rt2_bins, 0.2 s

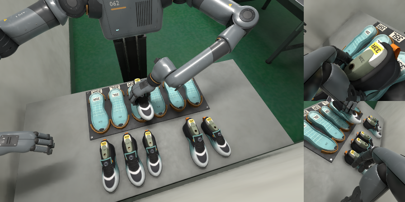R 514 -464 233, -1 -14 -99, 9 99 -14, 73, tips 17 2 123, 28 91 125, 6 91 125, -17 91 121. L 364 -41 135, 2 1 -100, 1 100 1, 51, tips 17 -14 124, 27 -81 125, 6 -81 125, -16 -80 121. Base. Camera 755 -109 796, -47 15 -87, 29 96 1

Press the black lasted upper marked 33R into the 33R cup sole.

0 128 128 128 128 128 128 62 128 128 128 128 128 128 128 128 128 128 128 128 105 118 111 128 128 128 158 128 128 128 128 128 128 128 128 128 128 128 128 128 128 128
